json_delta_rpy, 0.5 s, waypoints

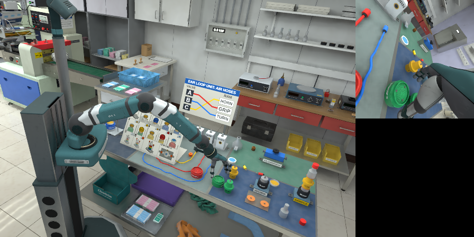R 792 -25 922, 13 -31 -94, 92 38 0, 86, tips 15 -4 125, 24 97 126, 6 97 125. Base. Camera 429 -1027 1786, 9 88 -47, 99 -5 9

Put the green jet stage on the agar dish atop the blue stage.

{"arm": {"position": {"x": 0.8, "y": 2.5, "z": -45.2}, "rotation": {"roll": -0.1, "pitch": 0.0, "yaw": 0.0}, "grip": 0.81, "thumb": {"thumb_x": 0.0, "thumb_y": 4.0, "thumb_z": 0.0}, "index": {"index_x": 0.0, "index_y": -4.0, "index_z": 0.0}, "middle": {"middle_x": 0.0, "middle_y": -5.0, "middle_z": 0.0}}}
